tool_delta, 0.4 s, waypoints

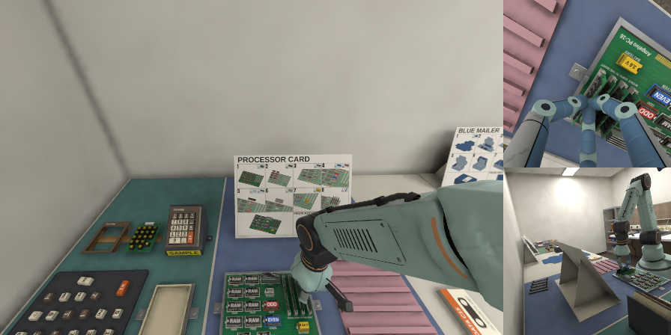R 148 555 230, 5 100 0, -100 5 -2, 0, tips 0 -8 145, 5 5 146, -5 6 144. Base. Camera 600, 0 56 83, 100 0 0

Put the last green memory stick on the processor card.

R500499507500500500542t500534471i470474467m533479465 B500500500
